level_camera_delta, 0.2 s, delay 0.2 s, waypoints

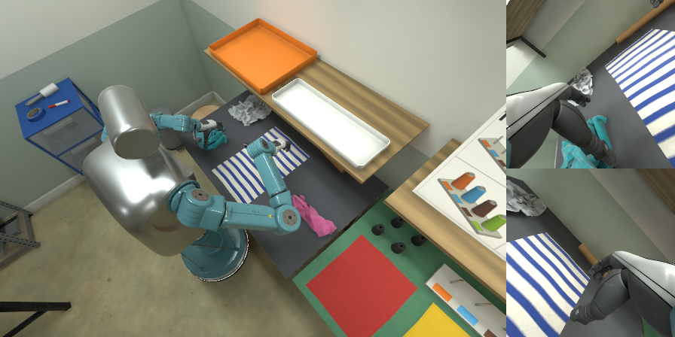R -5 932 603, 4 100 3, 73 -5 69, 73, tips 15 3 124, 21 90 125, 4 92 125. L -324 936 742, 0 100 0, -67 0 -74, 96, tips 15 12 123, 21 -106 124, 4 -106 125. Base. Camera 1073, -11 86 50, 99 13 0

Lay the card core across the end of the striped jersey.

R577518526506511493475t501513499i500492500m500496499 B500500500
